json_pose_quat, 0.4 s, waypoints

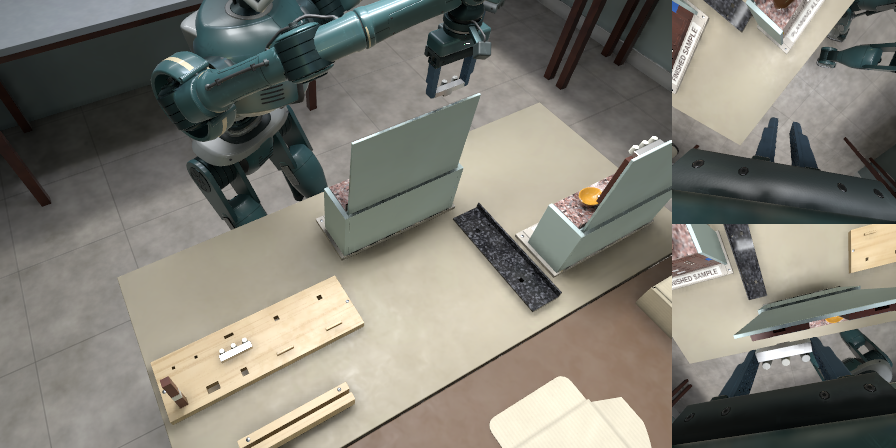R 469 95 415, 0 0 -100, -42 -91 0, 71. L 398 343 380, 0 -1 -100, -100 0 0, 18. Base. Camera 764 -686 1039, -35 48 -81, 81 59 0
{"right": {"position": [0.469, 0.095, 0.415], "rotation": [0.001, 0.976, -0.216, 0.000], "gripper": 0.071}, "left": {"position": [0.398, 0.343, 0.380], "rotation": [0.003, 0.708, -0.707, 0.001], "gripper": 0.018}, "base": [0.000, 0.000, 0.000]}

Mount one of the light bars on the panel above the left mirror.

{"right": {"position": [0.476, 0.096, 0.390], "rotation": [-0.001, 0.976, -0.216, 0.000], "gripper": 0.065}, "left": {"position": [0.398, 0.342, 0.381]}}
